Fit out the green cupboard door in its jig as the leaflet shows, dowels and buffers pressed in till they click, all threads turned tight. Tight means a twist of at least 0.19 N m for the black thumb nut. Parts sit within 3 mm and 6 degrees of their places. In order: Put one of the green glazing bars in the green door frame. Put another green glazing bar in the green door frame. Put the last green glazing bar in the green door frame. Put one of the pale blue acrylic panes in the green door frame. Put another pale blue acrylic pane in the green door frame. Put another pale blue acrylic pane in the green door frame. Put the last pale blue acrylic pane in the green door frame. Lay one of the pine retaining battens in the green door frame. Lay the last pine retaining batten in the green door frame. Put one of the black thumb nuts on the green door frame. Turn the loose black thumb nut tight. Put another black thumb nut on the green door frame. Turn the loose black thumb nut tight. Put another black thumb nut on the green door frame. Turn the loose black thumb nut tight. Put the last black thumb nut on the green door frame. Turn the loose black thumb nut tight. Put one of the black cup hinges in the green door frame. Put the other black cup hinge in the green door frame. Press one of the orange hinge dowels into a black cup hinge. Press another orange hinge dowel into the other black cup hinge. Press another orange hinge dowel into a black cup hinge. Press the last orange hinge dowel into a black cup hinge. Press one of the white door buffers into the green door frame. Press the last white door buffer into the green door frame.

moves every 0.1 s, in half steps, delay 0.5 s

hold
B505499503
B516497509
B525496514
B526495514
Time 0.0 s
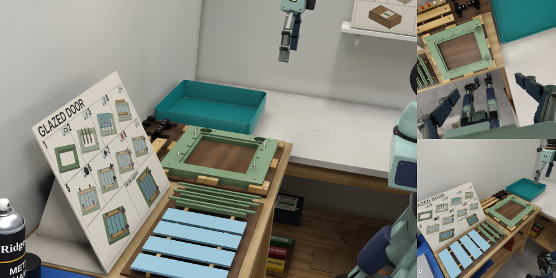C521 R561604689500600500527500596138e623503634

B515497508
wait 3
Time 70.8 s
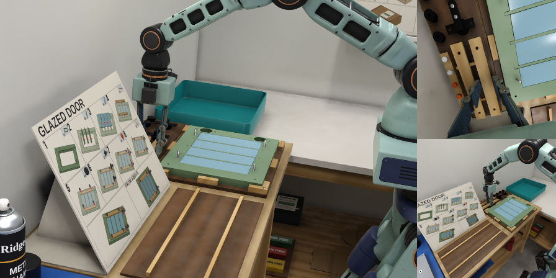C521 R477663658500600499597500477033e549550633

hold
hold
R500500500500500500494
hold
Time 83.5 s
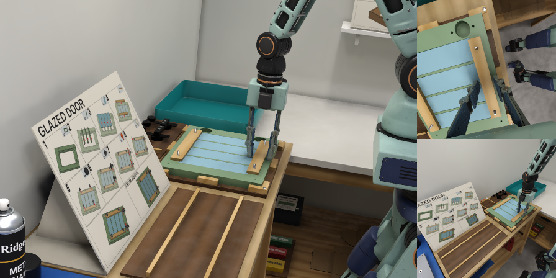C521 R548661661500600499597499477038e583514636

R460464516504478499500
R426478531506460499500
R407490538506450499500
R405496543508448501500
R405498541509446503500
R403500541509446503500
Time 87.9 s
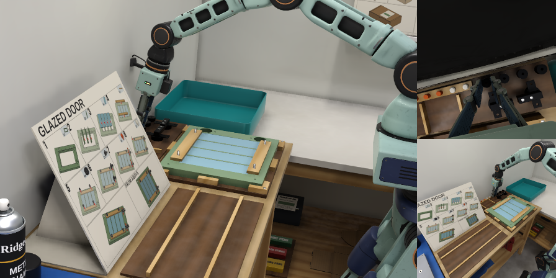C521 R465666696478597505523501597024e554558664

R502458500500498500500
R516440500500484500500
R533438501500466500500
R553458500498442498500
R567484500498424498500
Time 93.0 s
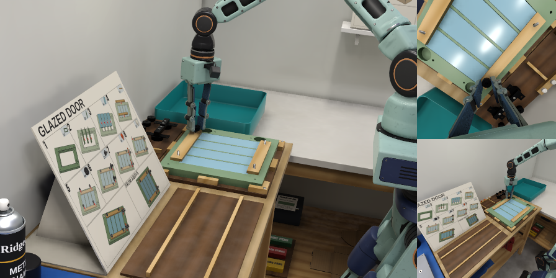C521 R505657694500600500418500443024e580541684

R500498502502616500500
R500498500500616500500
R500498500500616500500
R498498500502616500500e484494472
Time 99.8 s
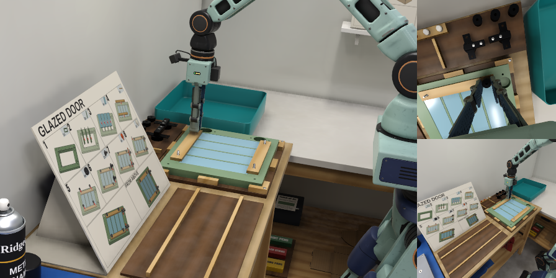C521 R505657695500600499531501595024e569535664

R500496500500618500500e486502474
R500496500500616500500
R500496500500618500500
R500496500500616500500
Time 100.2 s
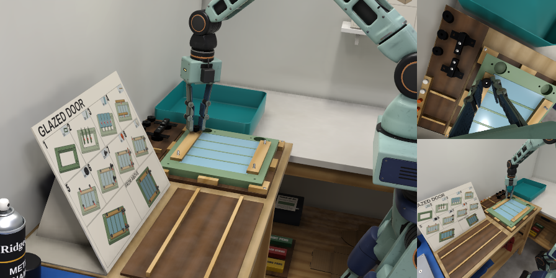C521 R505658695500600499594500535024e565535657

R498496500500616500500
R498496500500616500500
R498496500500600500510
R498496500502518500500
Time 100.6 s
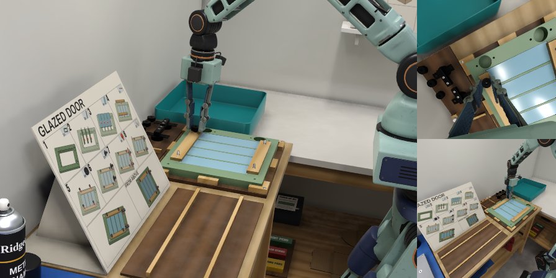C521 R505658695500600499586499449024e561536651

R500498500502430500500
R502502500500390498500
R502502502500382498500
R500500500500382500500
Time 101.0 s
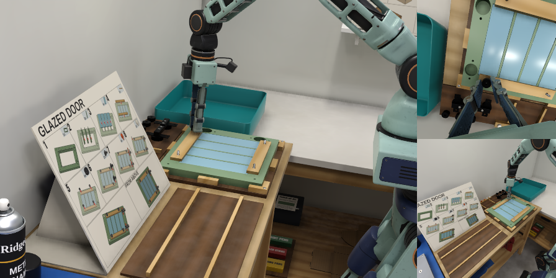C521 R505658695500600499516499401024e557539644

R502500500500384500500
R502500500500382500500
R500500500500382500500
R500500500500384498500
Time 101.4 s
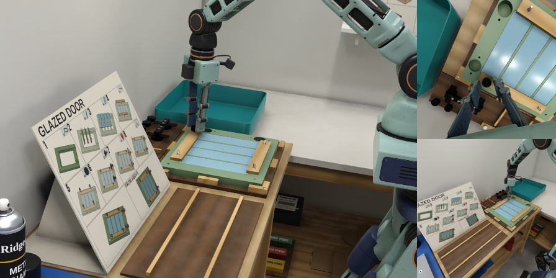C521 R505657695500600500561500421034e558538645

R500502500500384498500
R500502500500384500500
R500500500500382500500
R502500500500382500500
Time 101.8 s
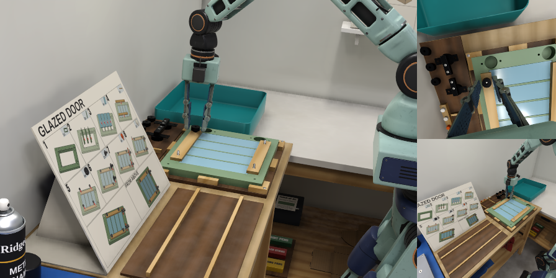C521 R505657695500600500600500498034e563535652

R500500500500384500500
R500500500500386498500
R500500500500384498500
R500502500500384500500
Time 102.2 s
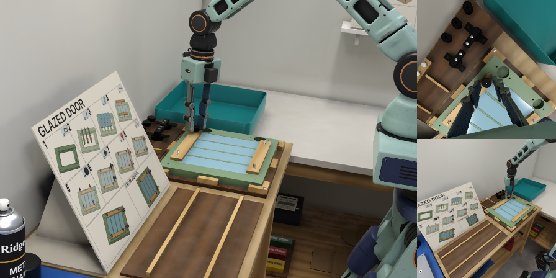C521 R505657695500600500564500577034e566535660

R500500500500384500500
R502500500500384500500
R500500500500384500500
R500502500500384498500
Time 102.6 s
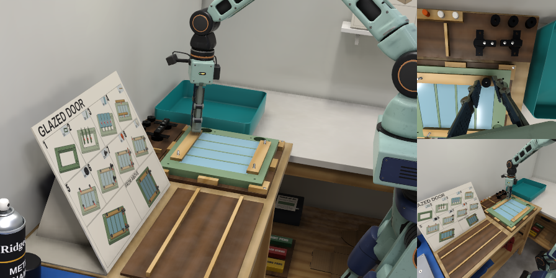C521 R505657695501600500480500598034e570535667

R500502500500382498500
R500500500498384500500
R502500500498384500500e522520539
R500500500500386500500
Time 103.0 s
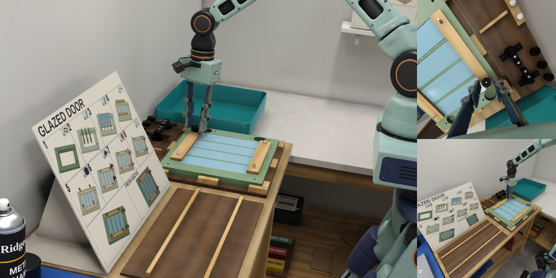C521 R505657695500600500411500546034e574537674

R500502500500394500500
R500500500500432500500
R500500500500478500500
hold
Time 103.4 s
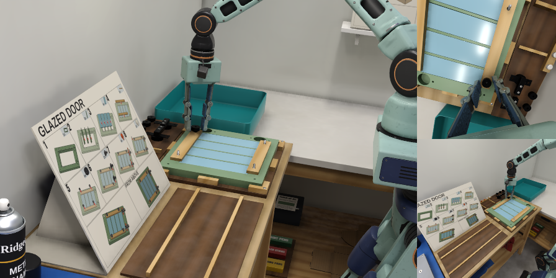C521 R505657695500600500409500459034e578540681

hold
R500500500500550500484
R500500500500598500500
R500500500500616500500
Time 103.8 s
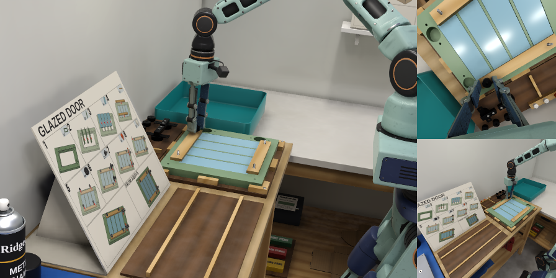C521 R505657695501600500450500413034e581543687

R500500500500616500500
R500500500500616500500
R500500500500618500493
R500498500500616500504
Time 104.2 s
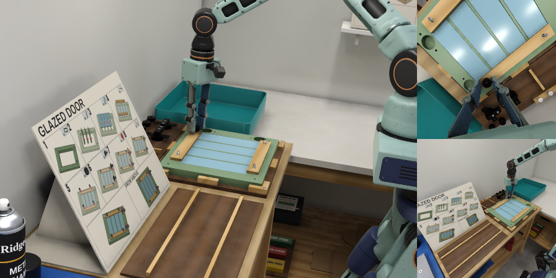C521 R505657695500600500430500429026e580543686

R500498500502616500500
R500498500502616500500
R500498502500618500500
R500498502500618500500
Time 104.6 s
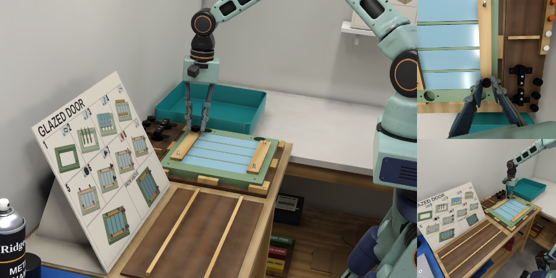C521 R505657695500600499401500510024e577539679

R500498500502616500500
R500498500500616500500
R500498500500616500500
R500498500500616500500
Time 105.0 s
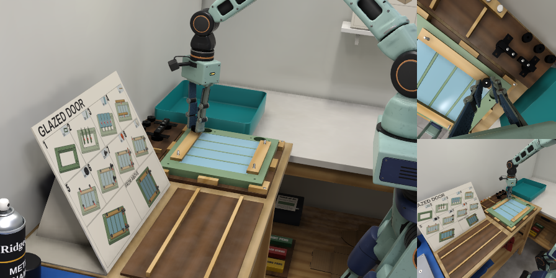C521 R505657695500600499445501584024e573536672

R500498500500618500500
R500498500500616500500
R500498500500618500500
R500496500500616500500e486504474
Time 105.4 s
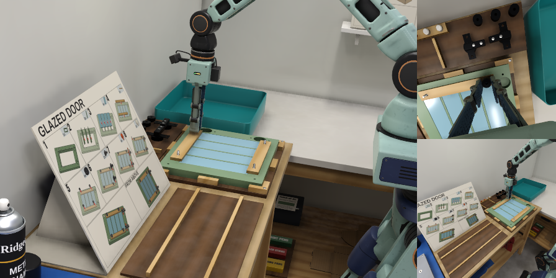C521 R505658695500600499531501595024e569535664

R500496500500616500500
R500496500500616500500
R500496500500618500500
R500496500500618500500
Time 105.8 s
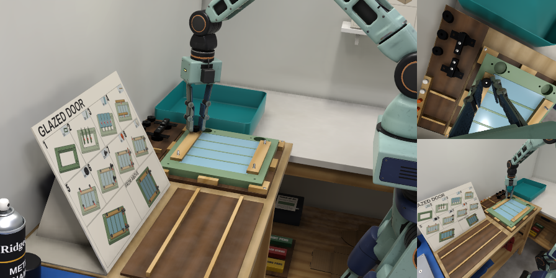C521 R505658695500600500594500535024e565535657

R500496500500616500500
R498496500500614500500
R498496500500602500510
R498496500500518500500
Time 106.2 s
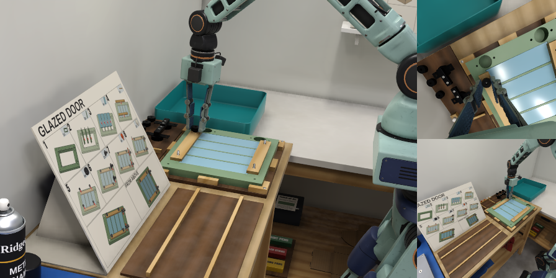C521 R505658695500600499586500450024e561536651

R502500500500430498500
R502502502502390498500
R502502500502382500500
R502500500500382500500
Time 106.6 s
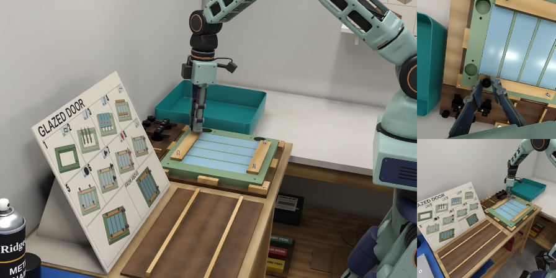C521 R505658695500600499516499401024e557539644

R502500500500382498500
R500500500500382500500
R498500500500382500500
R500500502500382500500
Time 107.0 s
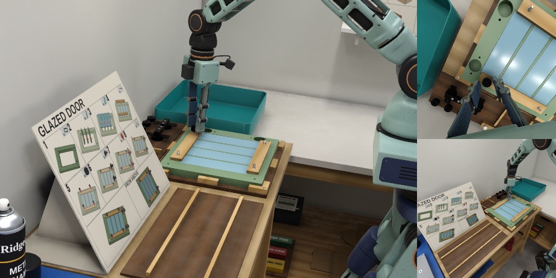C521 R505657695500600500561500421034e558538645

R500502500500384498500
R502500500500382498500
R502500500498384500500
R500500500498384500500
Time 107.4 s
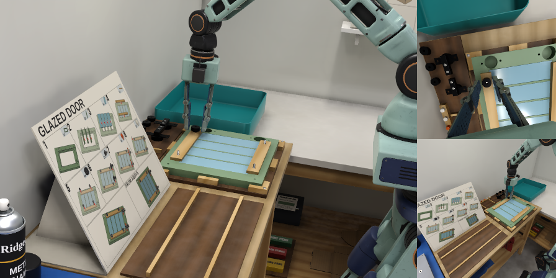C521 R505657695500600500600500498034e563536652

R500502500500384500500
R500502498500382500500
R500500500500382500500
R500500502500384500500
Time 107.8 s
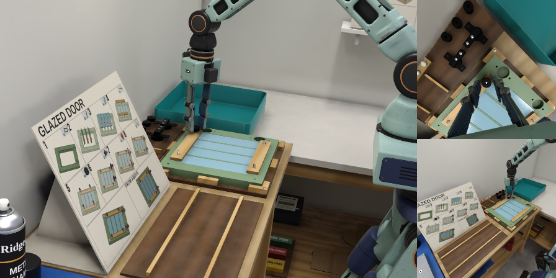C521 R505657695500600500564500577034e566535659

R500500500500384500500
R500500500500384500500
R500500500500384500500
R500502500500384500500
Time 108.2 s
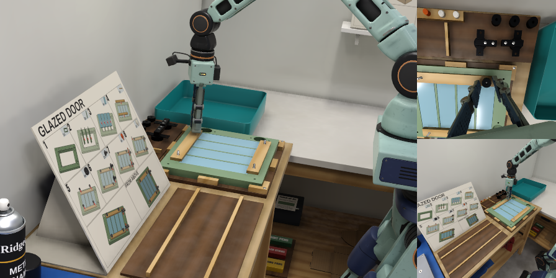C521 R505657695500600499479501598034e570535667

R500502500500382500500
R500500498500384500500e520516537
R502500500500384500500
R502500500500382500500
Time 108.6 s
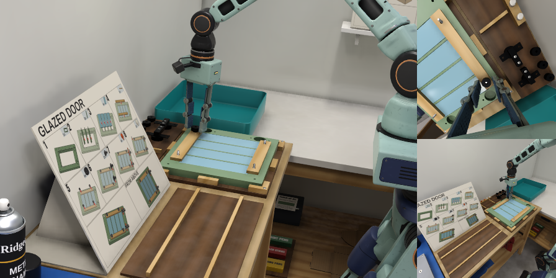C521 R505657695500600500411500546034e574537674

R500502500500392500500
R498500500500432500500
hold
R500500498500498500500
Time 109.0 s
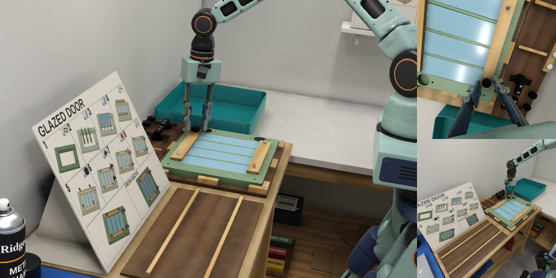C521 R505657695500600500409500459034e578540681

hold
R500500500500508500484
R500500500500550500500
R500500500500594500500
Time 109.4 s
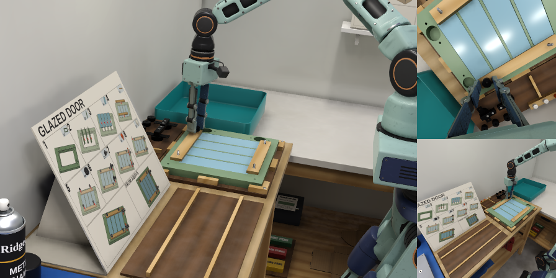C521 R505657695500600500451500413034e581544687

R500498500500612500500
R500498500500616500500
R500500500500616500500
R500500502500616500500
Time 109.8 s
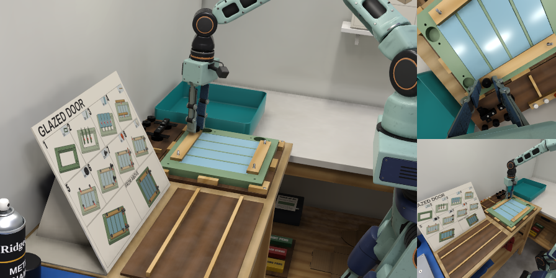C521 R505657695500600500444500417034e581543687

R500500502500616500500
R500500502502618500493
R500500502502618500500
R500500502500618500500
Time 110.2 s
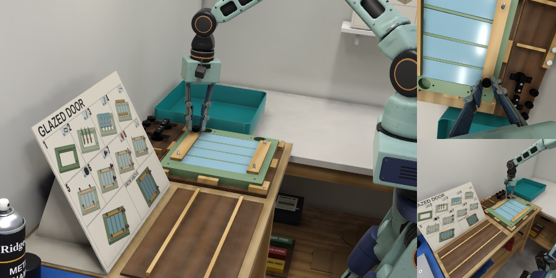C521 R505657695500600499401500488024e578540681

R500500502500618500500
R500500502500616500500
R500500500500616498500
R500498500500616498500
